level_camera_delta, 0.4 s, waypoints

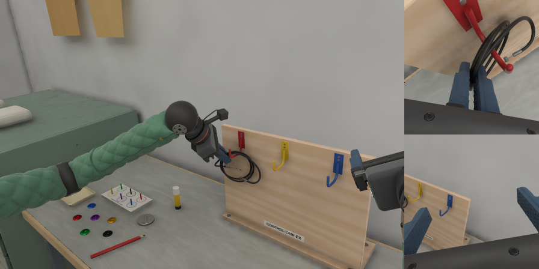R 265 195 412, 31 7 95, 88 -38 -26, 110. L 41 413 871, 55 76 35, 5 39 -92, 7. Camera 1508, -3 36 93, 100 7 0

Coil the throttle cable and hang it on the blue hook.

R500500500500500500500 L498480497500500500493
